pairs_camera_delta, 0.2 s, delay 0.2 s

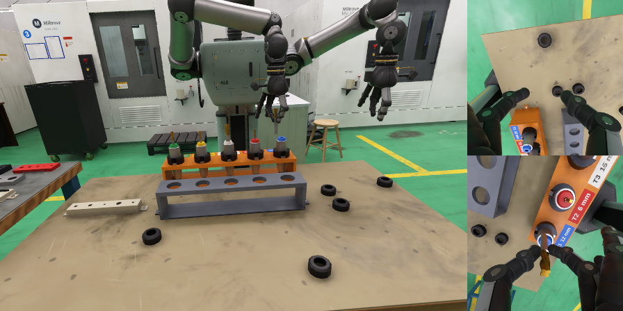R 150 -135 890, 6 93 36, -51 -28 82, 8, tips 0 -14 144, 23 82 144, 0 11 146, -23 79 144. L 464 -136 807, 4 93 37, -15 37 -92, 43, tips 0 31 145, 23 -102 129, 0 -30 147, -23 -103 129. Base. Camera 450, -5 -93 -36

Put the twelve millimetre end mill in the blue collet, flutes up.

R: position x=+26 y=+2 z=+13 rotation rx=+0.0 ry=+0.1 rz=-0.2 grip=-8 thumb thumb_x=+0 thumb_y=+5 thumb_z=-2 index index_x=+0 index_y=+1 index_z=+0 middle middle_x=+0 middle_y=-9 middle_z=-4 ring ring_x=+0 ring_y=+0 ring_z=+0 | L: position x=+0 y=+0 z=+0 grip=+1 thumb thumb_x=+0 thumb_y=+1 thumb_z=+0 index index_x=+0 index_y=+0 index_z=+0 middle middle_x=+0 middle_y=+0 middle_z=+0 ring ring_x=+0 ring_y=+0 ring_z=+0 | base forward=+0 left=+0 turn_left=+0.0
